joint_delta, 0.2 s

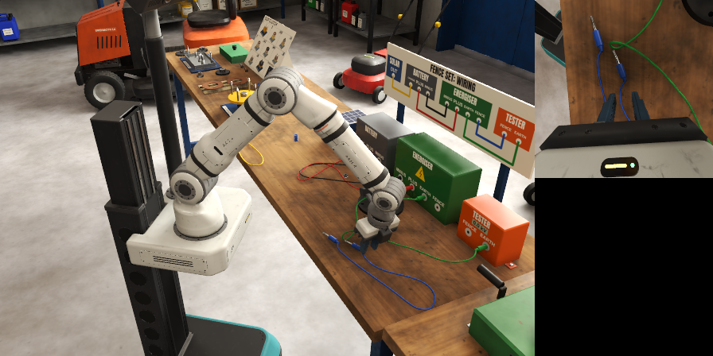R joints 4 37 101 14 54 -145, 566 7 895, -18 20 -96, 75 66 0, 28. Torso joints 495. Base. Camera 608 -1095 1801, -24 82 -53, 96 26 -5

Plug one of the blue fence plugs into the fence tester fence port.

R498518458515581448500 B500500500
